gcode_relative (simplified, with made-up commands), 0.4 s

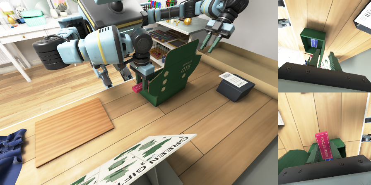R 541 -151 116, 0 0 -100, -100 3 0, 34. L 630 193 216, -3 -55 -84, 100 -3 -1, 32. Base. Camera 888 -439 503, -57 44 -69, 63 77 -2

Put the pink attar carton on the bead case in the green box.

T1 G91 G1 X3.6 Y96.1 Z-4.5 A-0.1 B0.1 C0.0 S31.6
